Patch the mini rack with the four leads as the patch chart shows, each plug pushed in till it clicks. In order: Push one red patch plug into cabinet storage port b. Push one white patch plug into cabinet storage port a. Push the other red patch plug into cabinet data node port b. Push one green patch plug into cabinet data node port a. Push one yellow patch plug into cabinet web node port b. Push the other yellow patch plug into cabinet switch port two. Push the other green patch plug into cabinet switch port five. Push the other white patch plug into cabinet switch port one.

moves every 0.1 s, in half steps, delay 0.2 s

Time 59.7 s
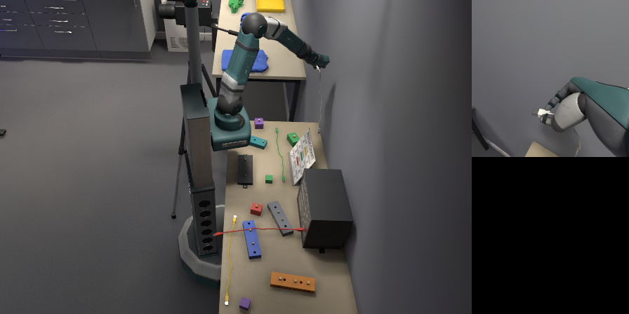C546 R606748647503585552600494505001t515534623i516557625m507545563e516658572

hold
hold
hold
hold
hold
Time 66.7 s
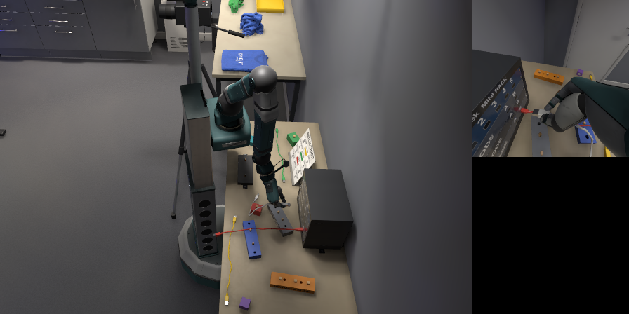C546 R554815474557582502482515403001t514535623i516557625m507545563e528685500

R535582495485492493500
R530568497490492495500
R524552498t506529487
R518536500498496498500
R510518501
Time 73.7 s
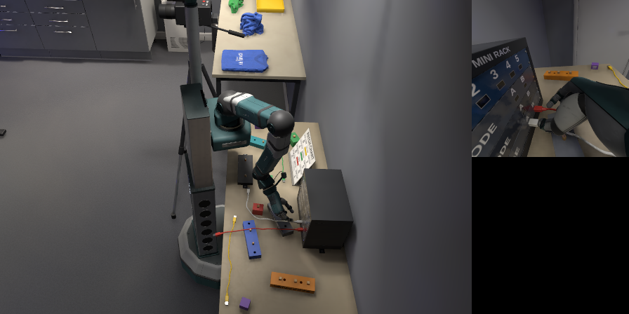C546 R563830474573567491481507402015t515526624i515569626m506542572e540709491

hold
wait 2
R492494495499494514500
R483490488497488528500
R474484481496480540500
R468482477498474548500
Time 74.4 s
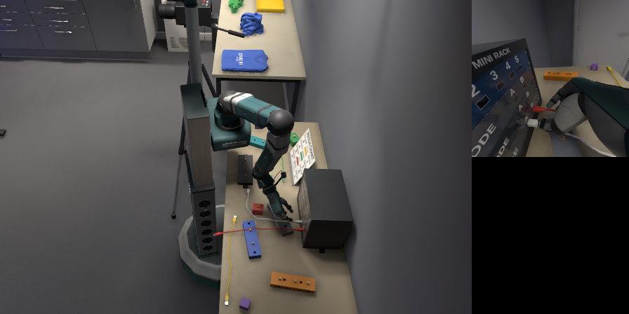C546 R561829473567574493485505401015t515526624i515568626m506543574e538705491

R466480477499468550500
R466482477501466550500
R464482479504464549500
R464482479506462547500
R464484481508458543500
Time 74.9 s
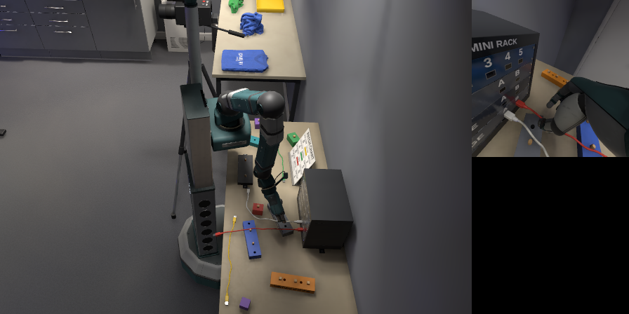C546 R551826467528596507513504401015t515526624i515568626m506543574e527687496

R464486481510456541500
R463486483511456537500
R463486485513454535500
R463486487515452534500
R461488488515450530500
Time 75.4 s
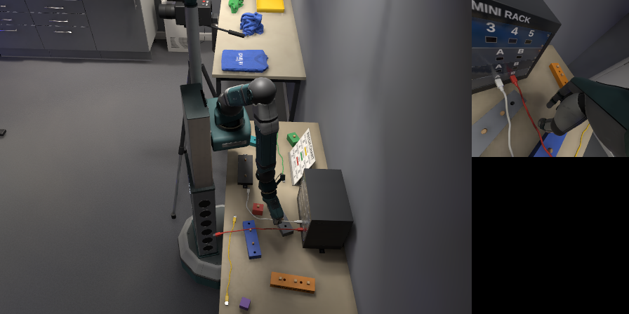C546 R540822463486597519547523415015t515526624i515568626m506543574e519680500

R461488488516450528500
R461486490518450524500
R461486492520448522500
R462488494520448518500
R460488494523448516500
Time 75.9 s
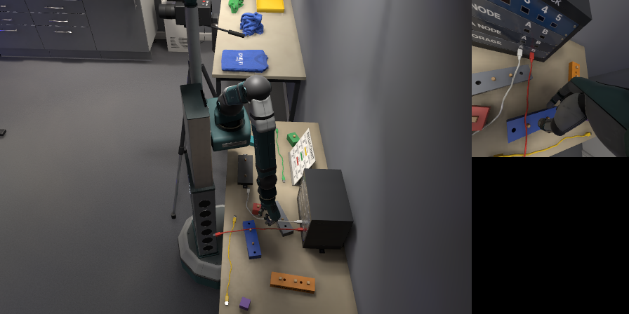C546 R528818461454587519571548449015t515526624i515568626m506543574e516679499

R460488496523448512500
R460488496525446510500
R458488498526446506500
R460486500526448502500
R460486500526450500500
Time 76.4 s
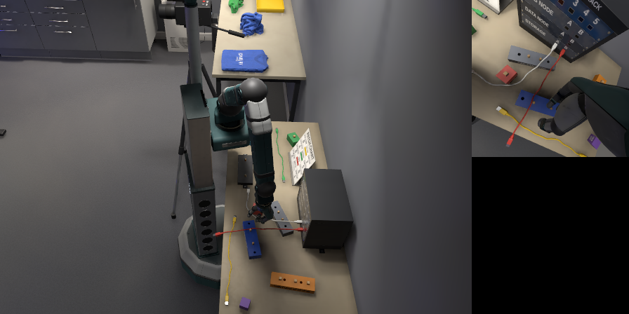C546 R518815459439579510578562494015t515526624i515568626m506543574e512681496

R460486502528448497500
R460486502529450493500
R459484504529450491500
R459484506531452487500
R459484506532454483500
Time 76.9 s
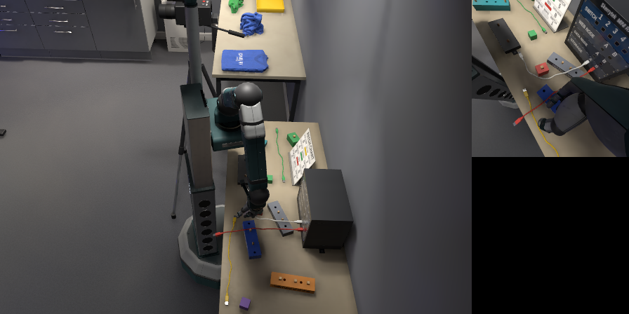C546 R505810459440580500569552551015t515526624i515568626m506543574e507683493

R461484504530456481500
R465486505526462478500
R471488505522470480500
R480490504518478484500
R486492503513484489500
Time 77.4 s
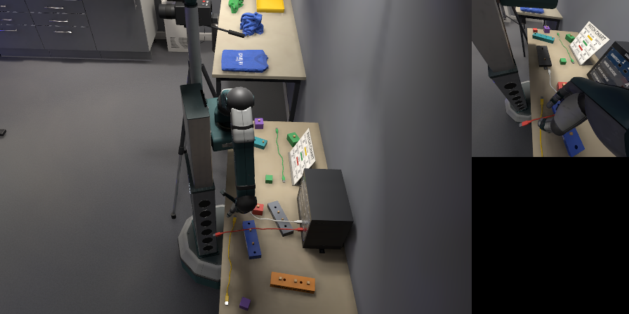C546 R495807461456590501550523584015t515526624i515568626m506543574e500685490

R494496501507492495500
hold
hold
hold
hold
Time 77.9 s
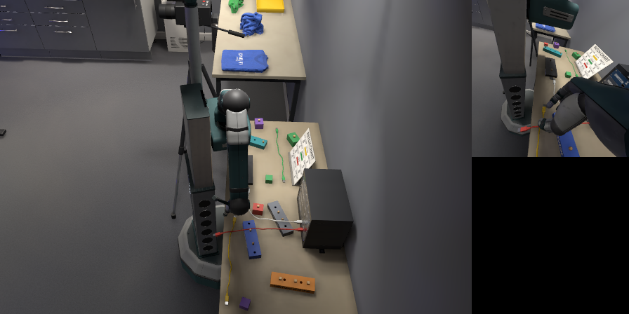C546 R493806461461592504545516588015t515526624i515568626m506543574e499686489

hold
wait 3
B493500507
B482500518
B469499533
R494500499 B458498546
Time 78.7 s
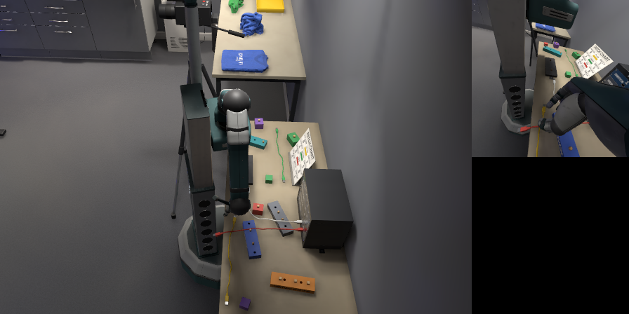C546 R493806461460592503544516588015t515526624i515568626m506543574e497686488

B448497555
B441496561
B437496565
B436496565
B438496563
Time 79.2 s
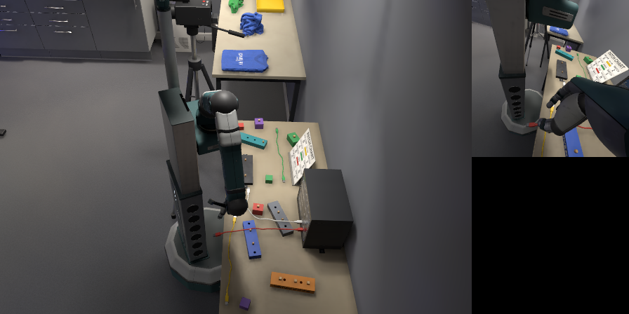C546 R484806457460592496526516595015t515526624i515568626m506543574e483686485

B442496559
B449497552
R502500500 B458497542
B469498530
B481499516
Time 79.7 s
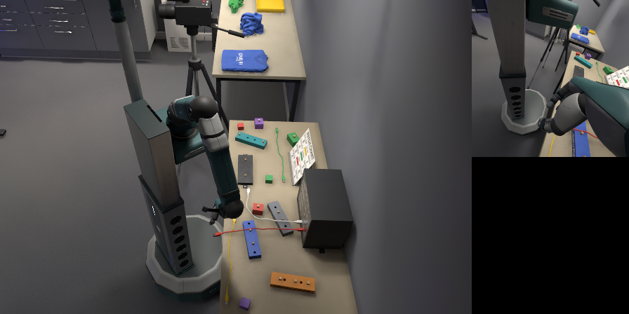C546 R475806450463592487504516599015t515526624i515568626m506543574e469686478

R502500500
hold
R502500502
hold
hold
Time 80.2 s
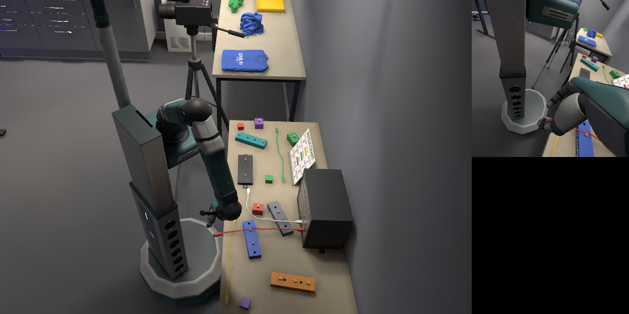C546 R474806448463592486501516599015t515526624i515568626m506543574e467686476

hold
hold
R521512514500496504500
R539526530501492506500
R558538546501488510500
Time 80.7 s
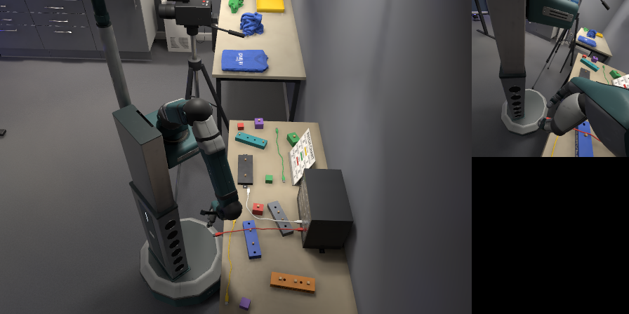C546 R475807449462591485500516599015t515526624i515568626m506543574e469687476

R567546554501486512500
R563556558501486512500
R553564555499486510500
R532578543499490508500
R512588525499496506500
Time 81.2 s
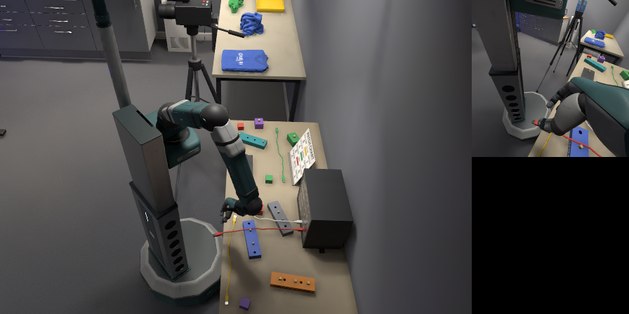C546 R492820464454587480486515598015t515526624i515568626m506543574e486699481

R497586508
R488574499500502500500
R486556497500504500500
R490538495
R496520496498502498500
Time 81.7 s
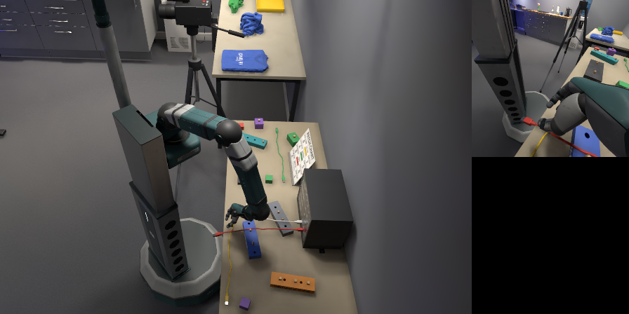C546 R492841467451585481485514598015t515526624i515568626m506543574e493716478

hold
hold
hold
hold
hold
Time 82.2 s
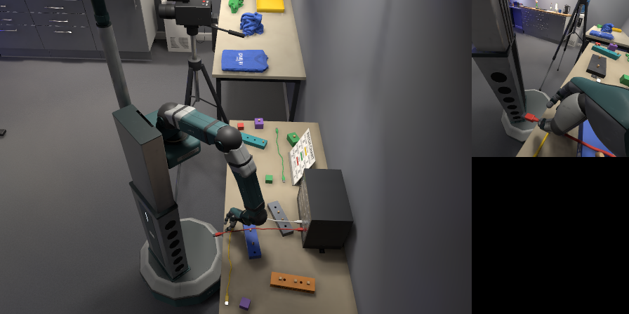C546 R491843466452585480486515598015t515526624i515568626m506543574e493718477

hold
R492506499500502500500
R484514495500504502500
R479522492502508502500
R477528490500508502500
R477532492500508500500
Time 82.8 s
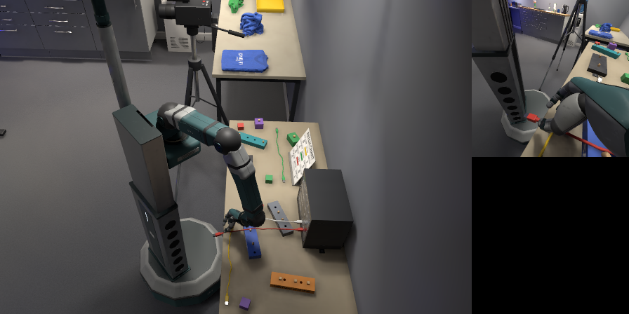C546 R488846466451585482489514598015t515526624i515568626m506543574e492720475

R480532494500506500500
R484530497500504500500
R490524497500504500500
R494516497
R498510500
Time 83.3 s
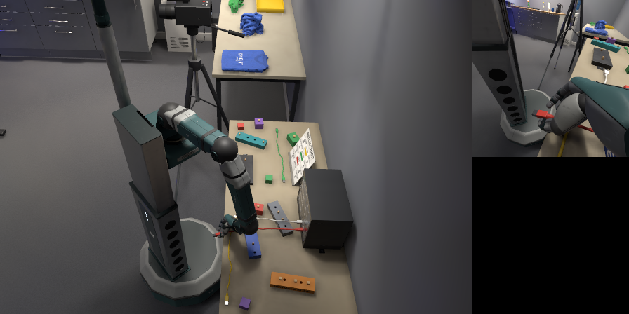C546 R483854464449585485495514599015t515526624i515568626m506543574e489727471

hold
R500502500
hold
hold
hold
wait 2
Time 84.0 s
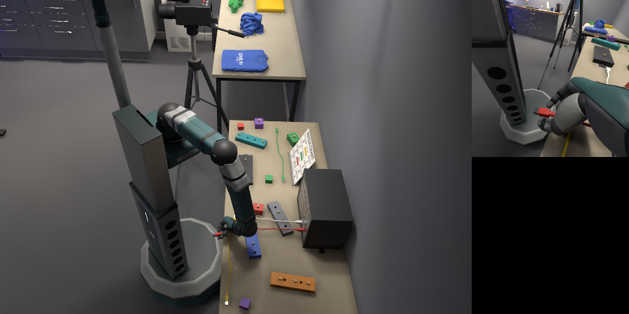C546 R483855464449585485495514599015t515526624i515568626m506543574e489728471

Rt500504501i500494500
hold
Rt500504500i500493499
Rt501505500i501493500
Rt500506500i501494500
Ri501495500
Rt500501499i500498499
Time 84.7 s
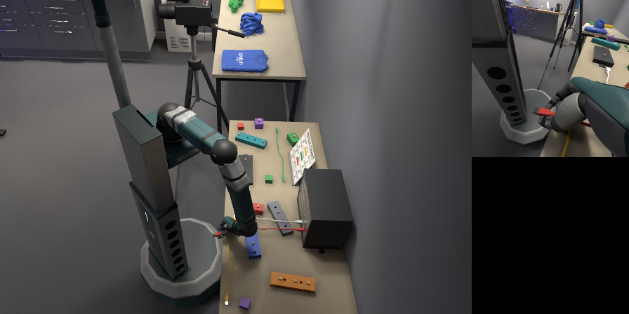C546 R483855464449585485495514599004t515532625i516559626m506543574e489728471

Rt501512496i502487495m500500499
Rt503524490i504476489m500500497
Rt504532485i506469484
Rt504531486m500500497
Rm500500497
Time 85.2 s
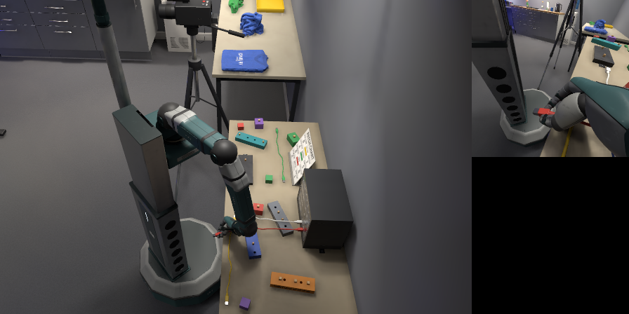C546 R483855464449585485495514599001t515534624i517557625m506543572e489728471

Rt504529487m500500497
Rm500500497
hold
R504486502m500500497
R510464503498500502500
R522440504492502501500
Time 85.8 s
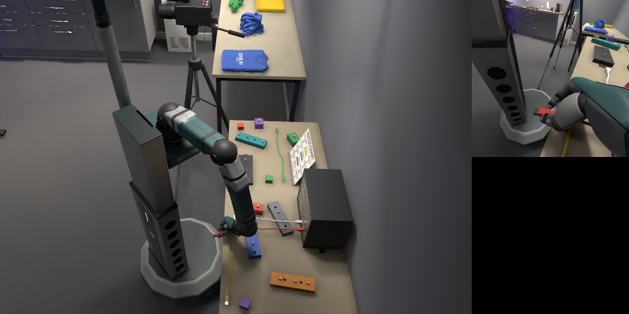C546 R483855464449585485495514599001t515535624i516557625m507544568e489727471

R540424506484506502500m500500497
R555420509474514504500
R567428512466522503500
R573438515460530500500t505530486m500501499
R573446519458538498500
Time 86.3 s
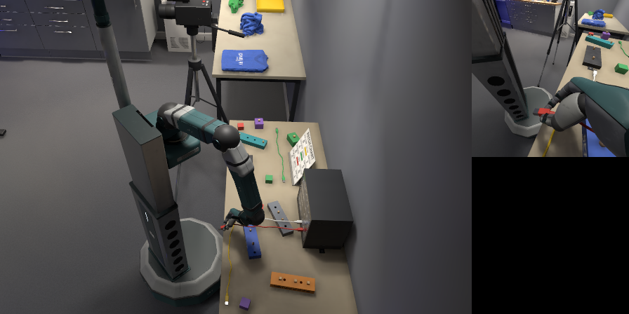C546 R495836466445580474504533594001t515535624i516557625m507544563e492709480

R568452520460542496500
R560454522463546492500
R552458523465546489500
R548460525469548485500
R544460524471550483500
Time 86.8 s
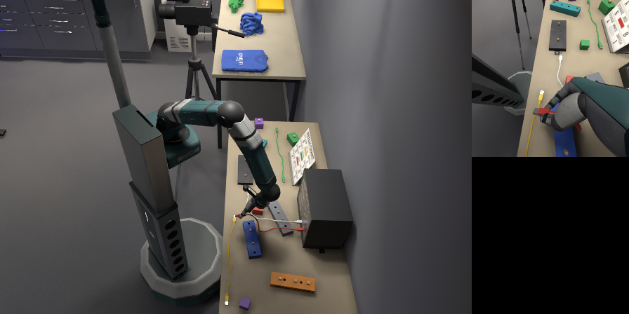C546 R512823471438572469535560571001t515535624i516557625m507545563e494695493

R542460526476552482500
R536464525480548482500
R528468523485542485500
R522476518489534487500
R517482514493524489500
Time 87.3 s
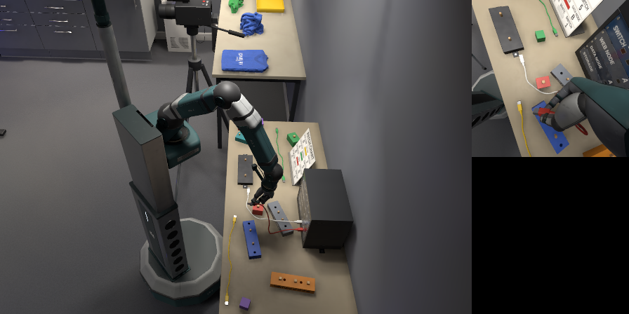C546 R523813479438576481569564532001t515535624i516557625m507545563e489683502

R509488509497516492500
hold
hold
hold
hold
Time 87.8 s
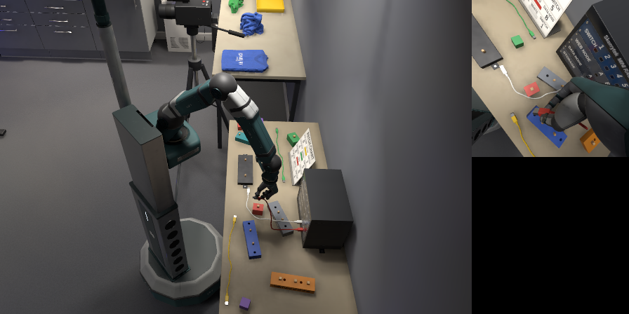C546 R526810482441580487578560517001t515535624i516557625m507545563e487680505

R500500500500500500500
R498500500 B501500499
R496500498
R496500496 B503500500
R494500497500498500500 B504500500
R492500497 B506500500
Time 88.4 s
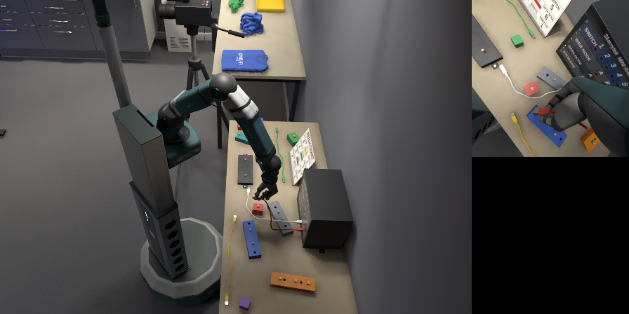C546 R526810481441580487578560517001t515535624i516557625m507545563e488680504

R490500495 B507500500
R489500493 B508500500
R489500491 B509500500
R487500491500498500500t506529487 B510500499
R483500490 B511500499
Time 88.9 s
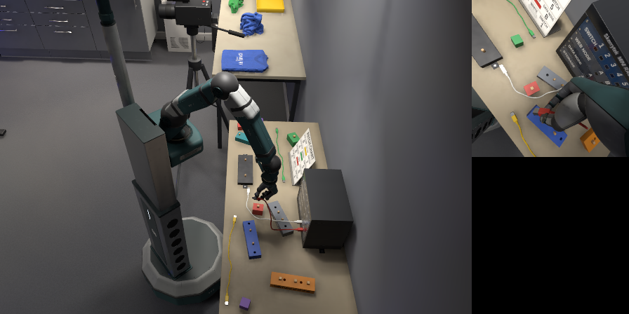C546 R526810481441580488578560517001t515535624i516557625m507545563e489680505

R483500488 B512500499
R481498488 B513500499
R481498488500498500500 B514500499
R481500488 B515500499
R479500488500498500500 B515500499
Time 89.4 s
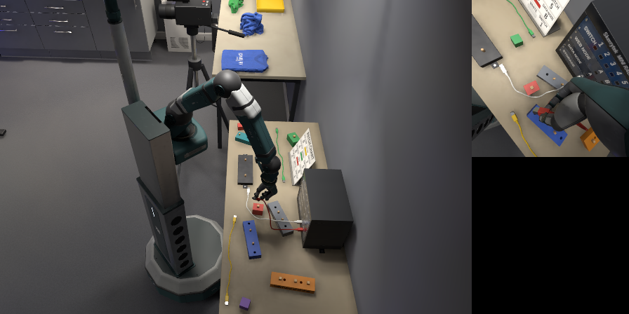C546 R525810481441580488578560517001t517535624i516557625m507545563e492678507

R479500488500498500500 B516500499
R477500486500498500500 B516500499
R477500486500498500500 B517500500
R479500486 B517500500
R477500486500498500500 B517500499
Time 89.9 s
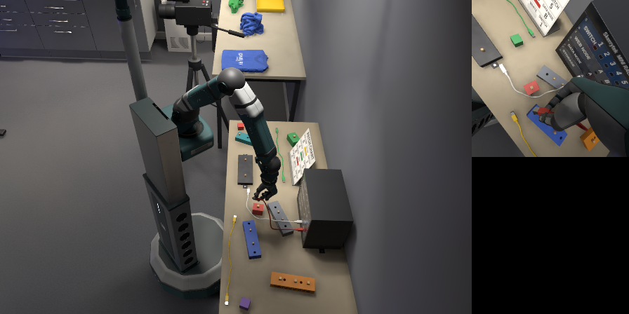C546 R525810481441580488578560517001t517535624i516557625m507545563e495677509

R475500486 B517500499
R475498486500498500500t503529486 B517501498
R475498486 B517501499
R477500486500498500500 B516501498
R477500484 B516501497
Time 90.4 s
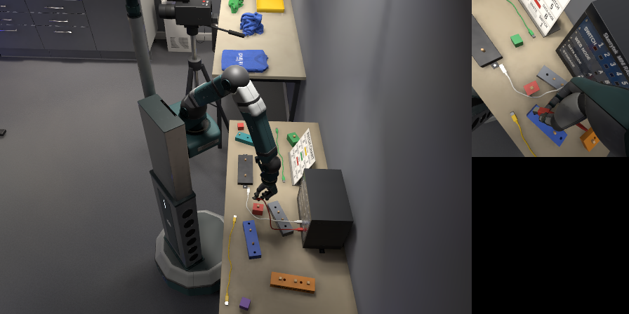C546 R526810481441580488578560517001t517535624i516557625m507545563e499676511

R477500484 B516501496
R477500486500498500500t502529487 B516501495
R479500488 B515501495
R479500488 B514501495
R481500488 B513501495
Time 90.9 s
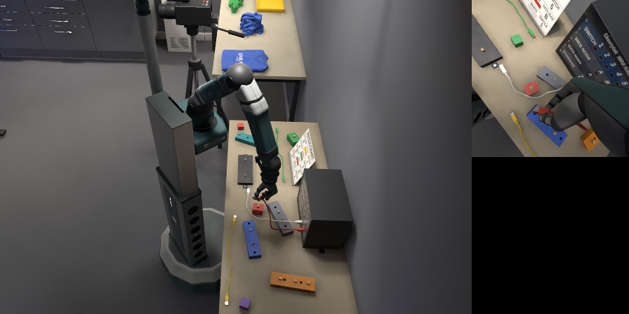C546 R526810481441580487578560517001t517535624i516557625m507545563e502676513

R483500488500498500500 B512501495
R485500489 B512501495
R485500491 B511501496
R487498493500498500500 B510501496
R488498495 B508500497
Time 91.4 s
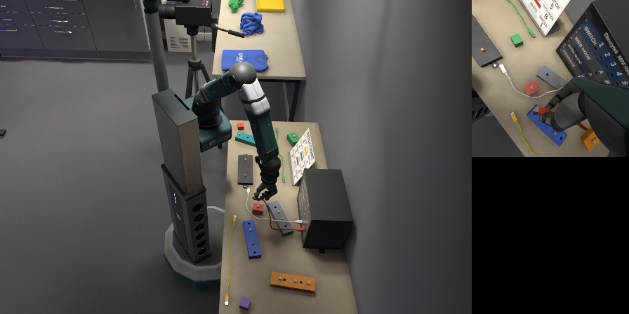C546 R525810481441580488578560516001t517535624i516557625m507545563e505675515

R490500495 B507500497
R492500495 B506500498
R494500495 B505501498
R496500498500498500500 B504501499
R498500500
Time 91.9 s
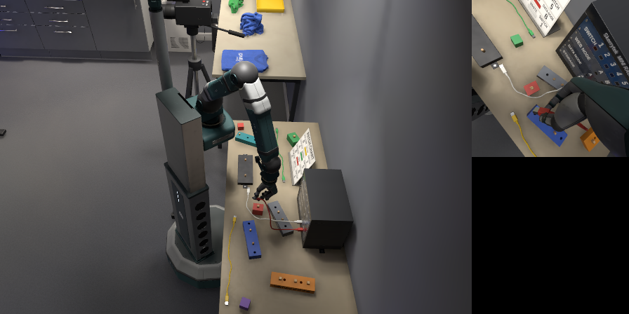C546 R526810481441580488578560516001t517535624i516557625m507545563e506675516

hold
hold
R504500496496514496500
R509502491491528493500
R513504487487540489500
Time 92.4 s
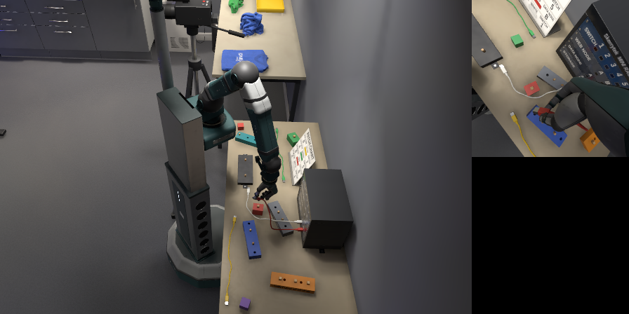C546 R526810481441580489579560513001t517535624i516557625m507545563e507675516

R515504485485548485500
R515504485486552481500
R515504485486552479500
R515504485488552479500
R515504485488552477500t502529487
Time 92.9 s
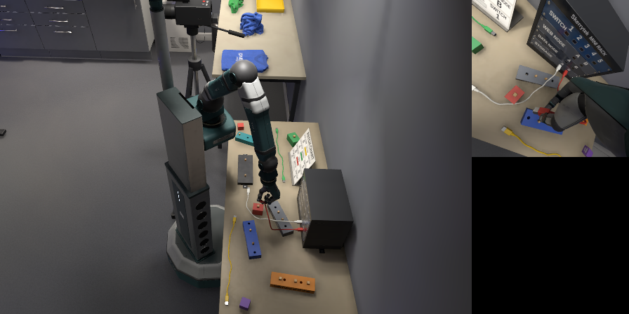C546 R530811478452588502583546470001t517535624i516557625m507545563e505674516

R515504485490550475500
R515504485490550473500
R513504487493548471500
R513504487493548469500
R513506489493548467500
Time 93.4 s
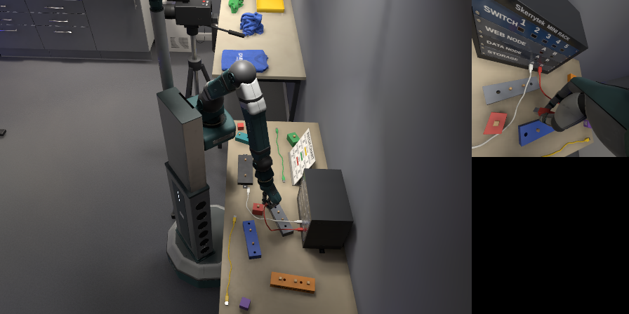C546 R536813474478597511568524430001t516535624i516557625m507545563e504674515

R515508489495546465500
R515508487497544466500
R513508487497544464500
R515508489498542460500
R515510489498540460500
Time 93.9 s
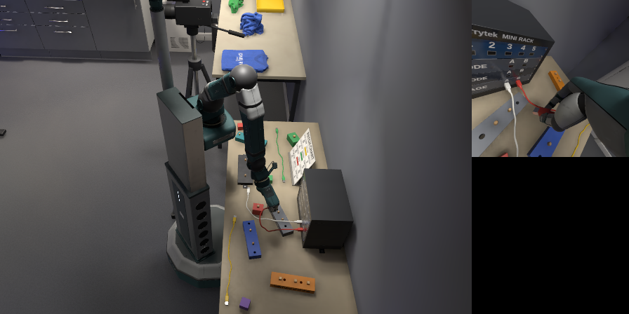C546 R542815470519598509532502405001t516535624i516557625m507545563e506678512

R517512492500538458500
R517514490502538456500
R521518490502536454500
R527524488502532452500
R537536487505528450500
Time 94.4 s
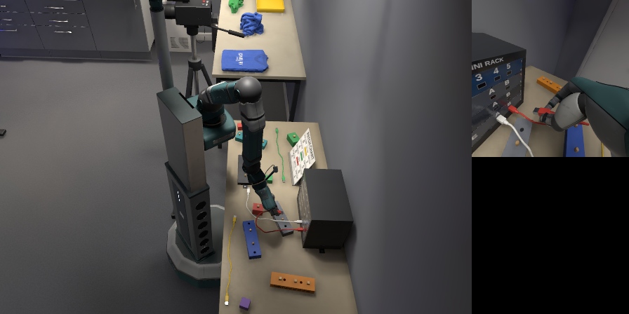C546 R547818468553585498500497400001t516535624i516557625m507545563e511688505

R545548486506524452500
R549554489505514464500
R545552492504506478500
R535540495501500488500
R524528496
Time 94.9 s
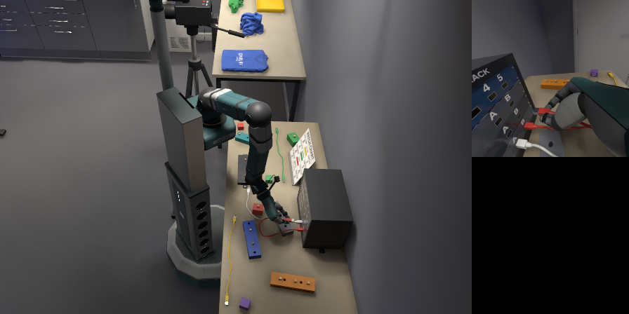C546 R560829464579561490483506402001t516535624i516557625m507545563e522710498

R512516497
hold
hold
hold
hold
hold
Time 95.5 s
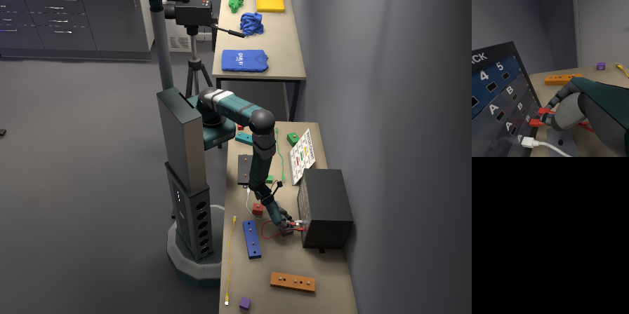C546 R564833464580559491484506401001t516535624i516557625m507545563e524714498

hold
R504500502498498500500
R510500503494498497500
R514502501492496497500i506469483
R516502499494496497500
R518500498496496498500
R520500498
R516500499
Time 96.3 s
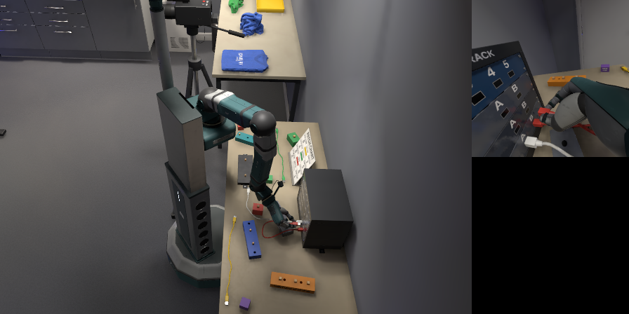C546 R567833464581557490487502401001t516535624i516557625m507545563e525717498

R510500501500498500500
R506498503
R504500504
R506500503
R508500501500498500500
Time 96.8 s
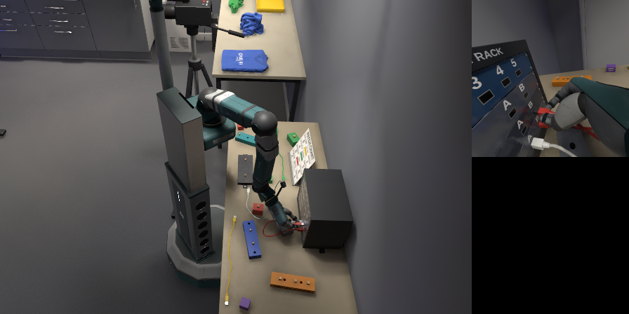C546 R570833464582557491489501401001t516535624i516557625m507545563e526717499

Rt502528488
hold
hold
hold
hold
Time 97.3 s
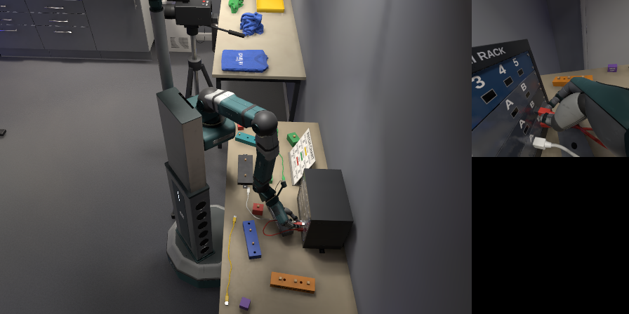C546 R570833464582557492489501401001t516535624i516557625m507545563e527717499

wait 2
Rt504539479i509460474
Rt505541477i510458471
R508498501t505541476i510458470
R512496501500498500500
R514494499
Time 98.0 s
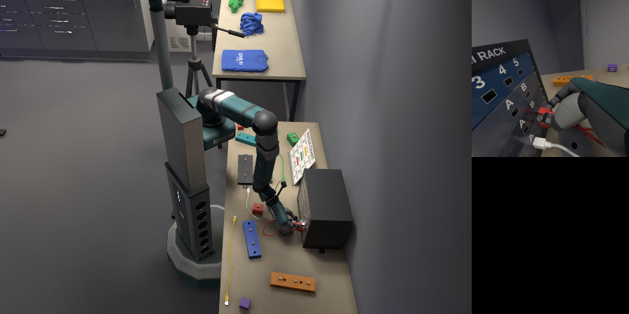C546 R571833464582557492490501401000t515535623i516557625m507545563e527717500

R516496499500498500500
R518498502500498500500
R520498502500496500500
R524498502t507538479i510455469
R526498502
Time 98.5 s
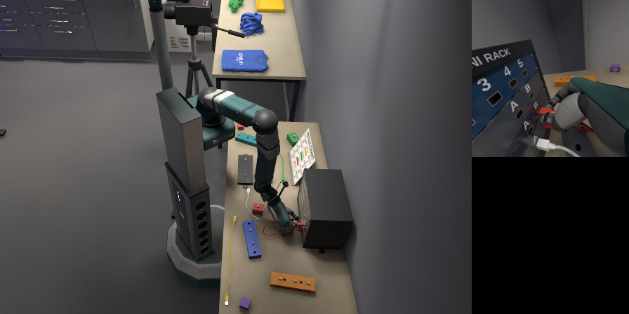C546 R573832464582557493491502400000t513538622i516559625m507545563e527716500

Rt509538477i510455470
R516500503
R516500501498498500500
hold
Rt507529486i508463481
R506502499500500500500t502510497i502486496
